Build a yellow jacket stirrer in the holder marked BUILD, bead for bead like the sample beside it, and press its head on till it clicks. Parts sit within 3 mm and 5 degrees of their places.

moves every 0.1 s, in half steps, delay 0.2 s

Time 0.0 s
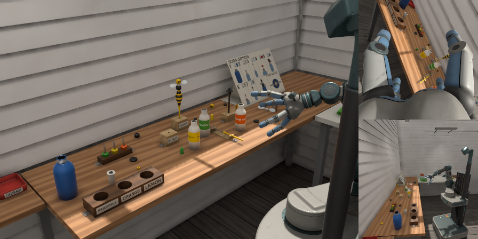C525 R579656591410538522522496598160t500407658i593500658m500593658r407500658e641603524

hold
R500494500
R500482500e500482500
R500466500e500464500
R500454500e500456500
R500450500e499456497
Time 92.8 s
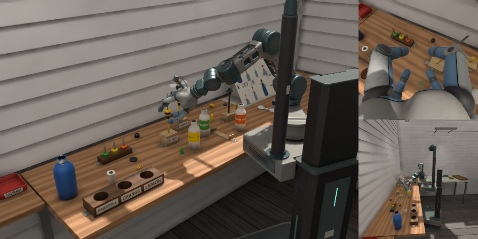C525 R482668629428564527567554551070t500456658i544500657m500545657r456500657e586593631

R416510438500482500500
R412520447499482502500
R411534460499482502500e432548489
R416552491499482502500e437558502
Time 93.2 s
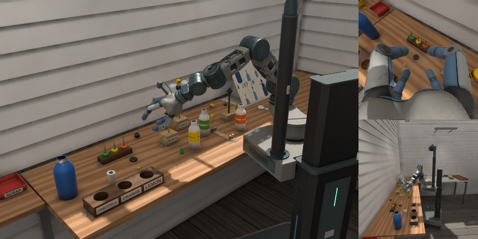C525 R464669614426565517560553560070t500456658i544500657m500545657r456500657e572599627

R427566520499484502500e444556517
R441574544499484502500e447546531
R452580548497484501500
R465578543497488501500
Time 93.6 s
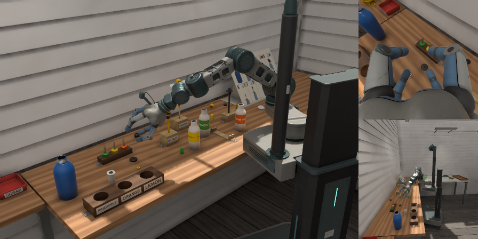C525 R446680610424565507552553567070t500456658i544500657m500545657r456500657e558610626

R479566532499490502500
R491554516
R497544507
R501524503
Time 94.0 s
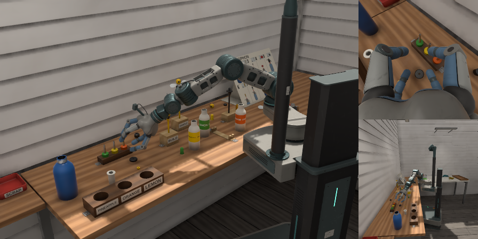C525 R438696618424564500545554571070t500456658i544500657m500545657r456500657e549619632

R502508501
hold
hold
hold
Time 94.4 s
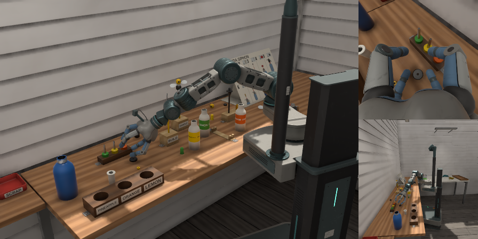C525 R438702619423564499545554571070t500456658i544500657m500545657r456500657e548622632

hold
R501500503
R501498503
hold
R502500501
hold
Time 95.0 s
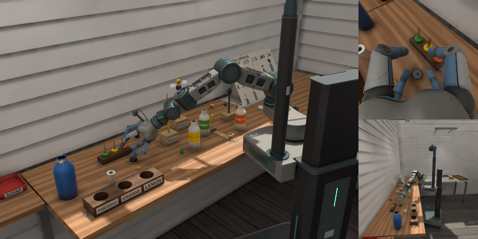C525 R438702619423564499545554571070t500456658i544500657m500545657r456500657e548622632

hold
R503514499
R503526497
R503532497500498500500
R503528499
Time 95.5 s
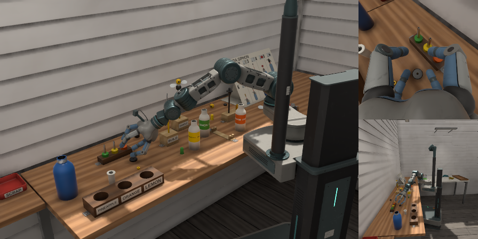C525 R438703619423564499545554571070t500456658i544500657m500545657r456500657e548623632

R502524501
R500520500
R500514500
R500508500t500505500i495500500m500495500r505500501e501510498
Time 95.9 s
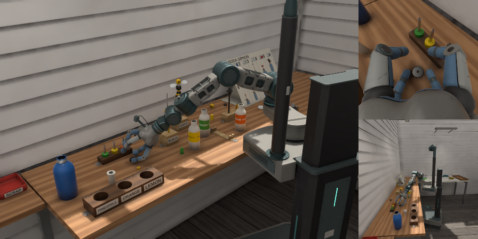C525 R439709619423564499544554572070t500456658i544500657m500545657r456500657e546626632

R503506499r510500501e504508500
R503506499t500505500i495500500m500496500r505500500
R504506502t500505500i495500500m500496500r505500500
R503504499t500505500i495500500m500496500r503500500
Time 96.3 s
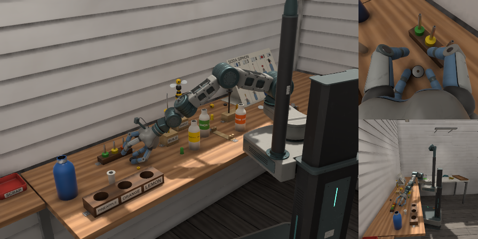C525 R439711619423564499544554572063t500459658i541500657m500541657r459500657e546628632

R503504499t500501500i499500500m500499500r502500500
Rt500502499i495500499m500496499r506500499
Rt500503498i494500498m500494498r507500497
Rt500505498i492500498m500492498r509500497
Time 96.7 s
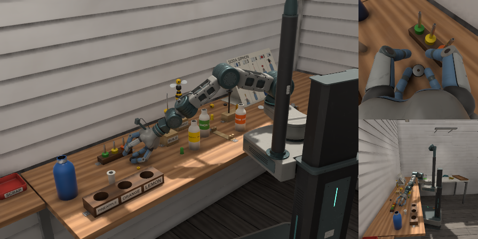C525 R439712619423564499544554572053t500464658i536500657m500537657r464500658e546628632

R500498500t500504499
R500492500i497500499r507500498
R500480500
R500470500
